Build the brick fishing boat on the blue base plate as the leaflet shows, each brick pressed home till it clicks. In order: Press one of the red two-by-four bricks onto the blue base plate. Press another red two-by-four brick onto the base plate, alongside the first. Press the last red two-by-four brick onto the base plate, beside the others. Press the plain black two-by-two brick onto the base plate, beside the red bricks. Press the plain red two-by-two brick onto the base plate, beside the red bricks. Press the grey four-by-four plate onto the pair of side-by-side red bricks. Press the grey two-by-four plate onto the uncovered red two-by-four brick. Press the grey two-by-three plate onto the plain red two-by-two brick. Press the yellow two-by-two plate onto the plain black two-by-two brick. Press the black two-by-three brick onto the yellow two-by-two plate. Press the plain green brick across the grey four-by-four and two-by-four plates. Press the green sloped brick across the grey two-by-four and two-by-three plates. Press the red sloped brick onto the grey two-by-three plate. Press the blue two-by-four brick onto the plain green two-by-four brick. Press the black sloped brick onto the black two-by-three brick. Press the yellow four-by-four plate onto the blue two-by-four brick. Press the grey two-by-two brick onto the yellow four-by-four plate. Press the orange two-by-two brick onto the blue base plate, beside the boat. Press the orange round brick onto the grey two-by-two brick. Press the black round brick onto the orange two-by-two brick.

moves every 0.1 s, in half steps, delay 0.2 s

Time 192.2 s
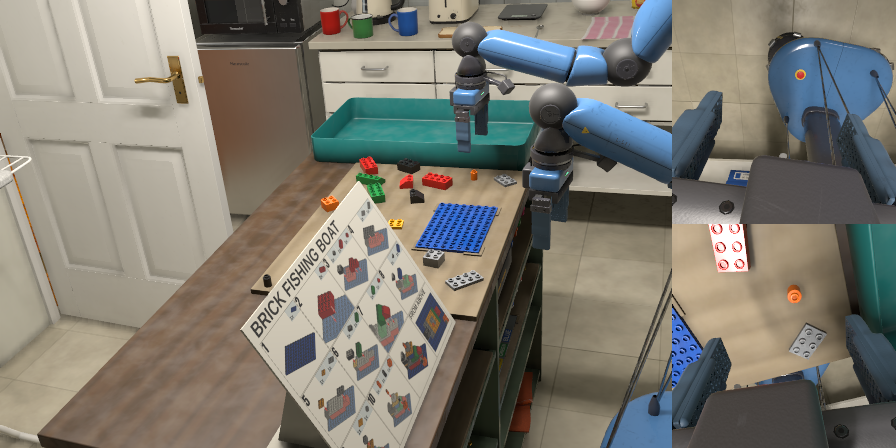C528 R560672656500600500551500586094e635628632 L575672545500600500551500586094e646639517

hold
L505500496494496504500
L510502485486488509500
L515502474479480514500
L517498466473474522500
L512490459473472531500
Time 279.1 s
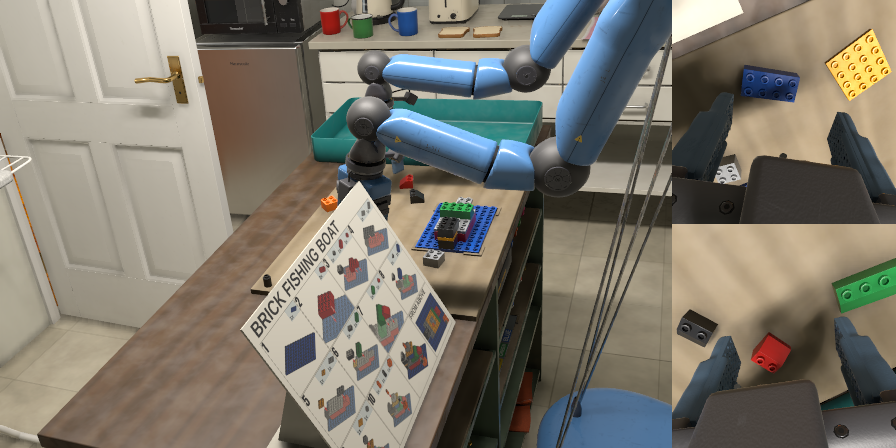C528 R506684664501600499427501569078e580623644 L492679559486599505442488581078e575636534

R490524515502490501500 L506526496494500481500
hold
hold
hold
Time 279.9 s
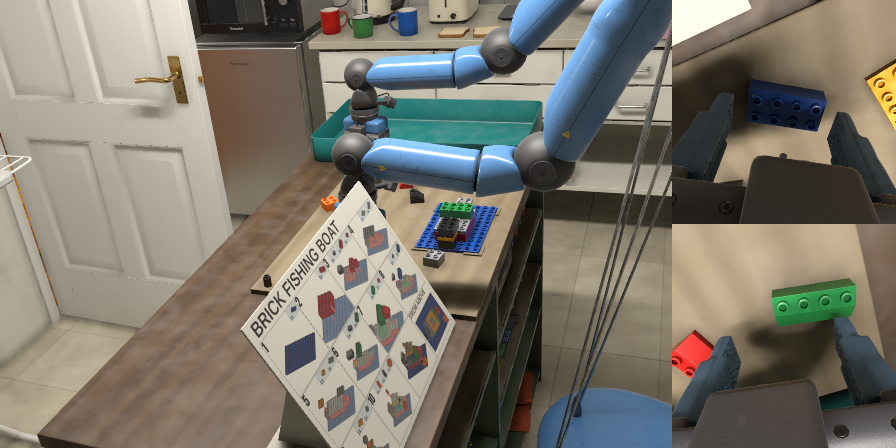C528 R501689671500600500418500557078e576619647 L493689558500600500442500581078e569633536

R508462542500520500500 L488470550500512500500
R507464539500518500500 L486464562500516500500
R505478525500510500500 L486466554500514500500
R503494508 L490476537500508500500
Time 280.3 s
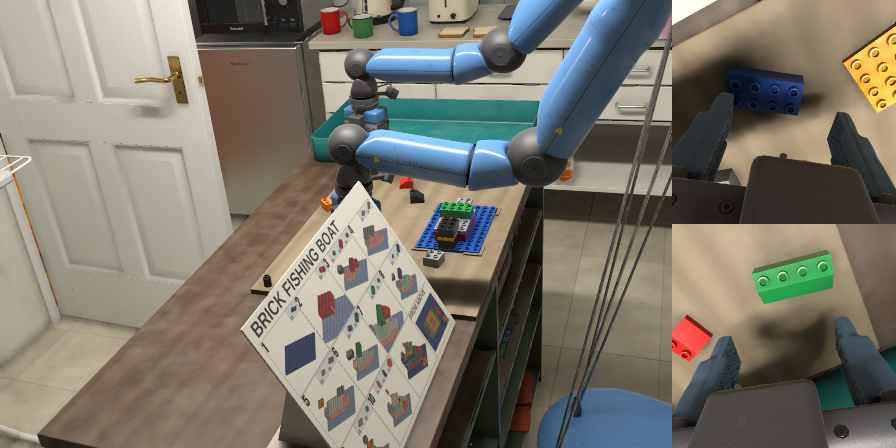C528 R502683678500600500426500567078e577618651 L490685567500600500447500585078e565630540

L494488520
R499498497
hold
hold
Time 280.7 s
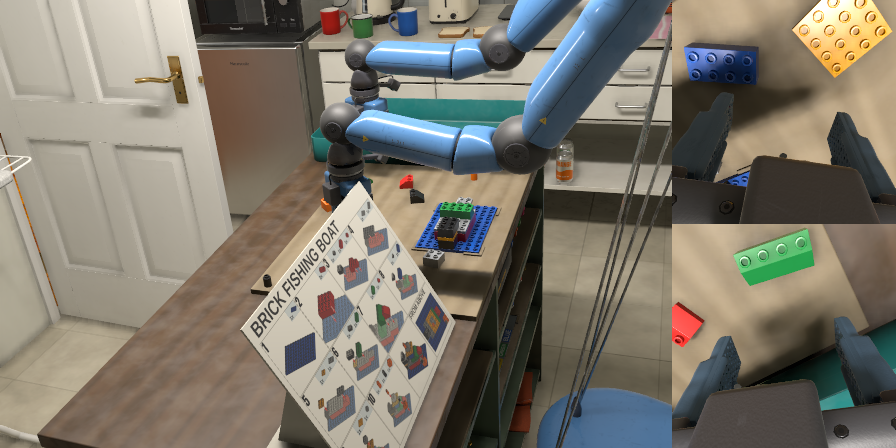C528 R502681681500600500427500569078e577618651 L488681574500600500452500588078e562628543

hold
L500500500500502500500
L500500500
R502500501
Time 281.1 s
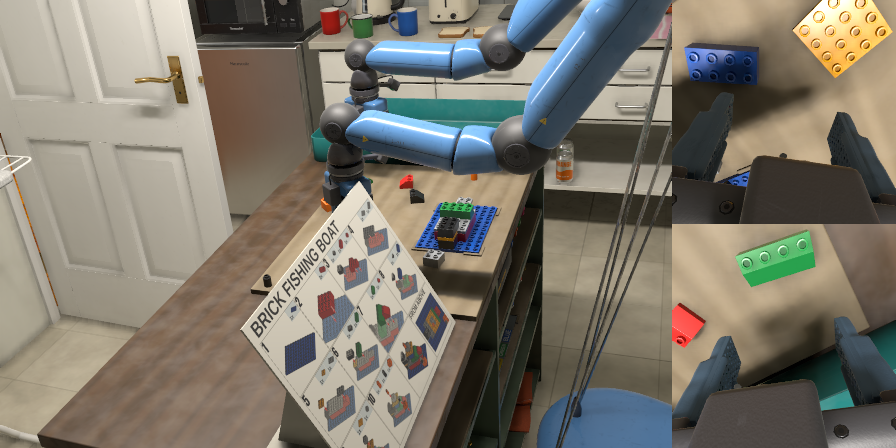C528 R502681680500600500427500569078e577618651 L489681574500600500452500588078e562628543

hold
hold
R500498500
hold
B499497505
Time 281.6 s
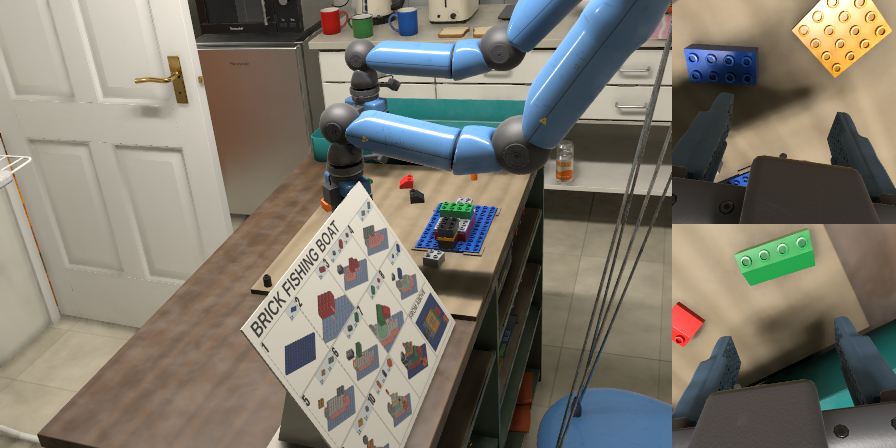C528 R502681681500600500427500569078e577618651 L489681574500600500453500588078e562628543

B498490519
B498481535
B498477542
B498481535
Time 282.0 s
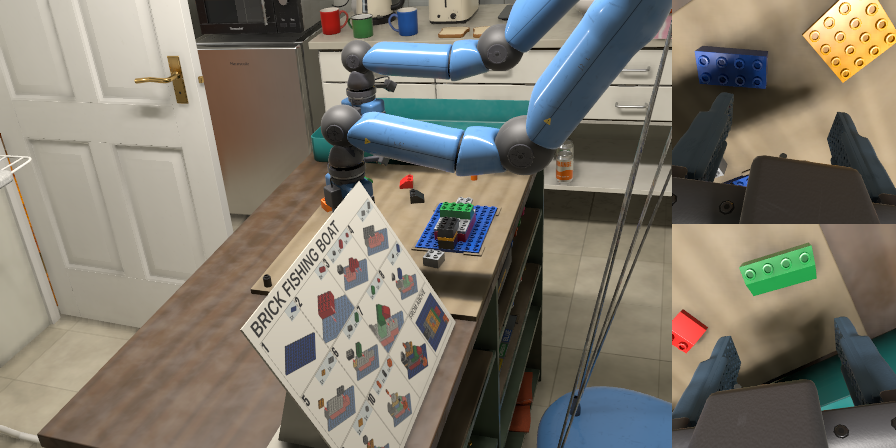C528 R498681676500600500424500565078e574618652 L490681569500600500448500585078e565628543

B499490518
hold
hold
hold
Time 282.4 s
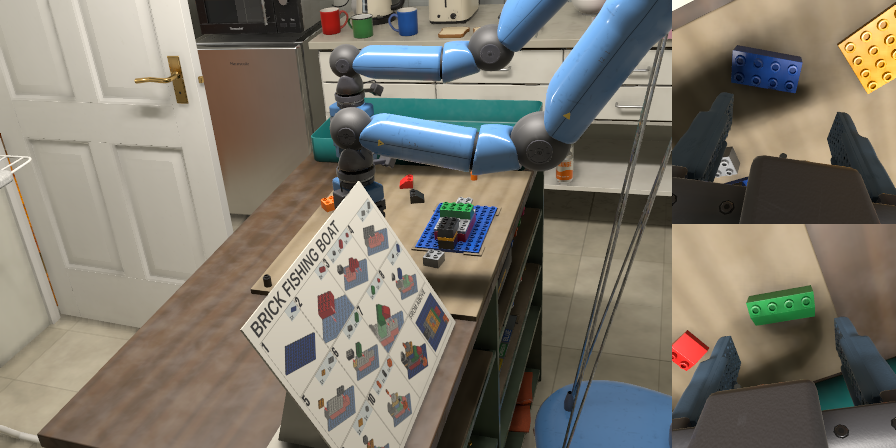C528 R494681673500600500420500559078e571618652 L493680566500600500442500582078e569628543

hold
hold
hold
hold
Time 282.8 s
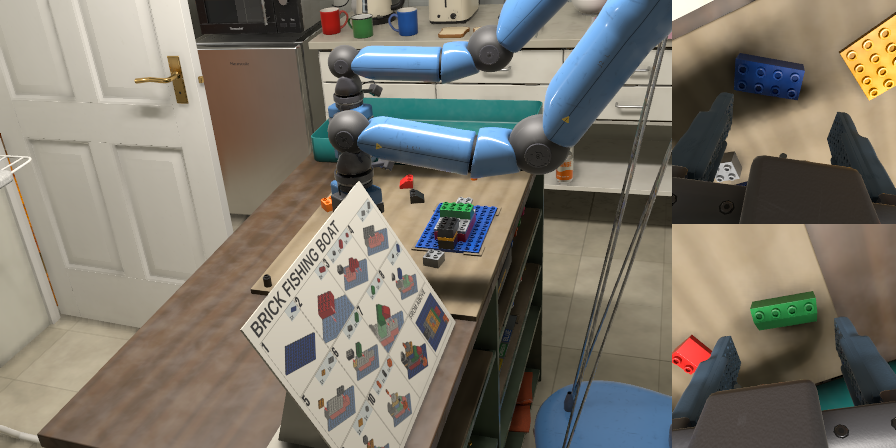C528 R493681671500600500419500559078e570618652 L492681564500600500442500582078e569628543

hold
hold
R499516497 L499516484
R499532497 L500532473
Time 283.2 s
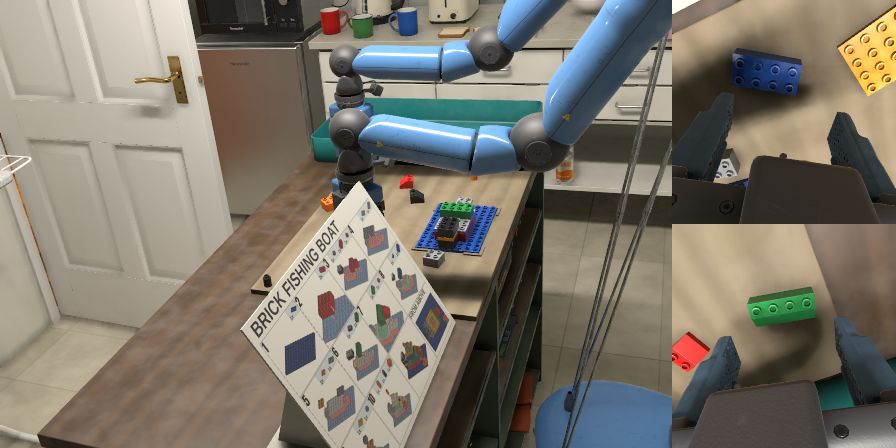C528 R493681672500600500420500559078e571618652 L493681565500600500442500582078e569628543

R500538500 L502540474
R500534500 L502538479
R500520500 L502524487
R500506500
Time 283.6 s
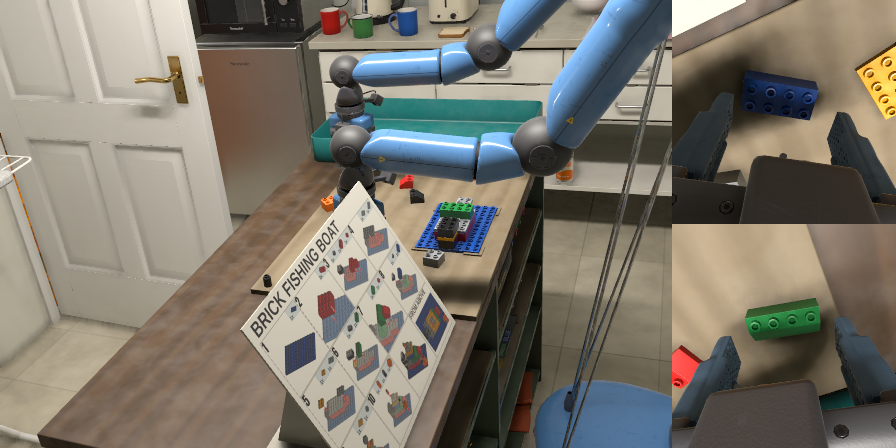C528 R493689672500600500420500559078e569617652 L493689559500600500442500582078e570629541

hold
hold
R501512498 L500510500
R501524498 L499520502500498500500
R500524500 L499522502
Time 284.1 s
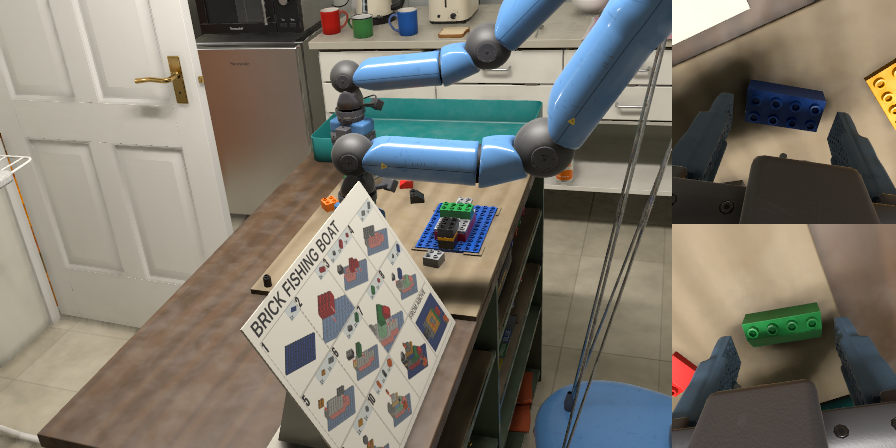C528 R493690672500600500420500559078e569617652 L493690559500600500442500582078e570629540

R500520500500500500460 L500518500500500500460
R500510500500500500460 L501510498500500500460
R500502500500500500460 L500502500500500500460
R500498500500500500460
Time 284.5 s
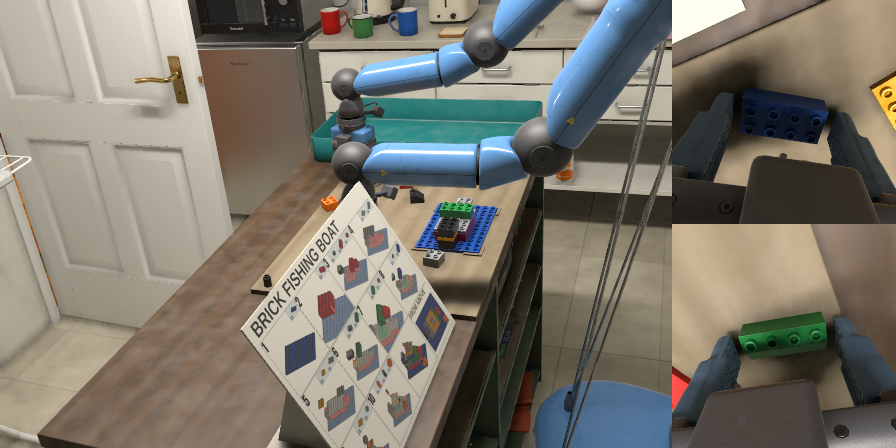C528 R493695672501600500420500559078e568615653 L493695559500600500442500581078e570629541

R502498501500500500460 L502498501500500500460
R500498500500500500490 L501500498500500500490
R500500500500500500490 L500500500500500500490
R501500498500500500490 L500500500500500500490
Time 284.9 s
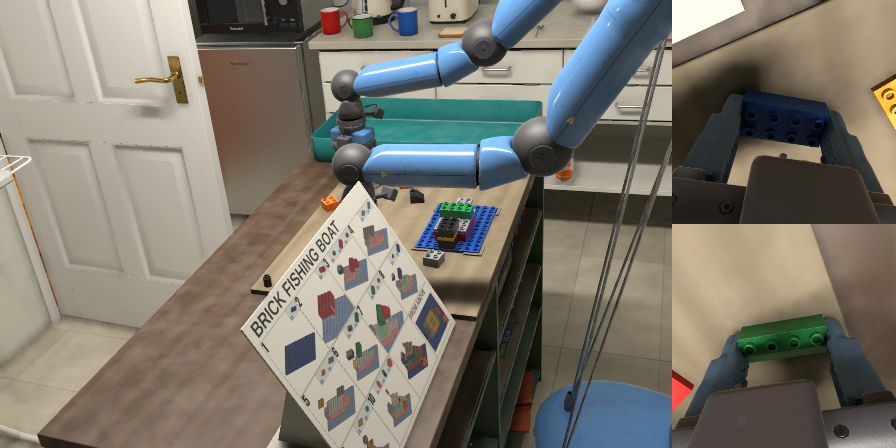C528 R493695672501600500420500559063e568615653 L493695559500600500442500581063e570629541

hold
hold
R500496500 L500498500
R502480496 L500486500
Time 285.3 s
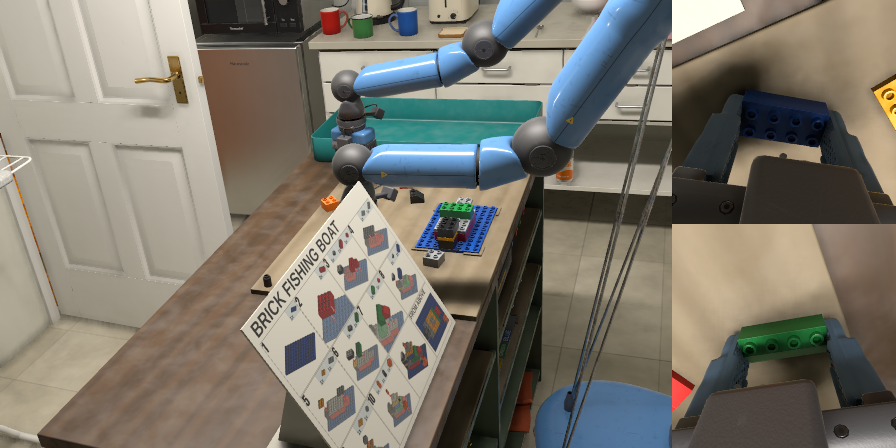C528 R493695672501600500420500559063e568615653 L493695559500600500442500581062e570629541

R511464488500498500500 L500472500
R534458461500496500500 L503460499
R557458433500494500500 L503456499
R573466414500490500500 L503470499
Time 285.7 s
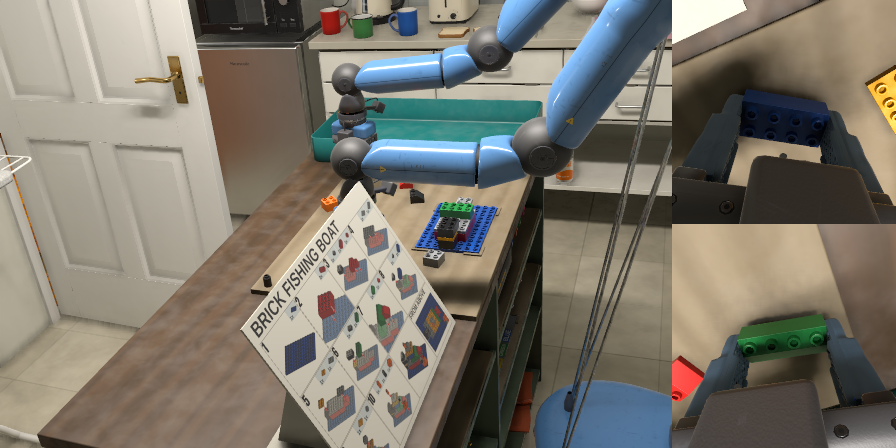C528 R496689668500600500419500558063e574621650 L492689559500600500442500581062e570629541

R579474408500488500500
R578480405498488499500
R578482405499488497500
R580482406499488497500
